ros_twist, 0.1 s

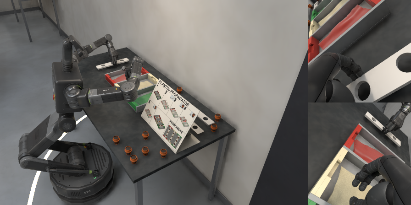R 479 35 142, 0 0 -100, -19 98 0, 16, tips 15 31 124, 24 62 125, 6 62 125, -10 40 66, -21 39 60. L 471 561 42, 0 0 -100, -19 98 0, 49, tips 15 -14 124, 23 -77 125, 6 -78 125, -10 -43 56, -22 -41 51. Base. Camera 23 -1590 1157, 30 75 -59, 93 -37 1

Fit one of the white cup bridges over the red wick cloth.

right_twist: {linear: {x: 0.000, y: 0.000, z: 0.000}, angular: {x: 0.00, y: 0.00, z: 0.00}}
right_gripper: {position: 0.017}
right_thumb: {thumb_x: 0.000, thumb_y: 0.000, thumb_z: 0.000}
right_index: {index_x: 0.000, index_y: 0.000, index_z: 0.000}
right_middle: {middle_x: 0.000, middle_y: 0.000, middle_z: 0.000}
right_ring: {ring_x: 0.000, ring_y: 0.000, ring_z: 0.000}
right_little: {little_x: 0.000, little_y: 0.000, little_z: 0.000}
left_twist: {linear: {x: 0.002, y: -0.027, z: 0.061}, angular: {x: 0.00, y: 0.00, z: 0.00}}
left_gripper: {position: 0.034}
left_thumb: {thumb_x: 0.000, thumb_y: 0.000, thumb_z: 0.000}
left_index: {index_x: 0.000, index_y: 0.000, index_z: 0.000}
left_middle: {middle_x: 0.000, middle_y: 0.000, middle_z: 0.000}
left_ring: {ring_x: 0.000, ring_y: 0.000, ring_z: 0.000}
left_little: {little_x: 0.000, little_y: 0.000, little_z: 0.000}
cmd_vel: {linear: {x: 0.000, y: 0.000}, angular: {z: 0.00}}
